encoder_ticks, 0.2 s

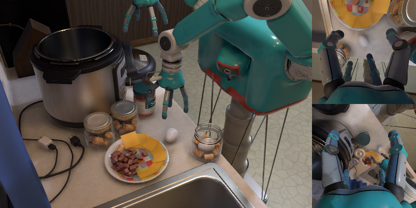R joints 121 50 -78 94 126 -99 -18, 387 -109 342, 0 0 -100, 0 100 0, 126, tips 0 -73 123, 72 0 123, 0 72 123, -72 0 123. L joints 137 32 -124 109 -50 50 32, 397 82 147, 10 8 -99, 78 -63 3, 110, tips 0 68 123, 63 0 123, 0 -56 129, -19 0 131. Torso joints 481. Camera 757 758 739, -34 -72 -61, -90 43 -1
3427,2620,1162,3114,3479,924,1846,126,0,-73,123,72,0,123,0,72,123,-72,0,123,3610,2416,632,3284,1479,2613,2414,110,0,68,123,63,0,123,0,-56,129,-19,0,131,481

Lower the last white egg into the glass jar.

3427,2620,1162,3114,3479,924,1846,126,0,-73,123,72,0,123,0,72,123,-72,0,123,3579,2351,598,3266,1452,2545,2504,112,0,67,123,63,0,123,0,-57,129,-19,0,131,481
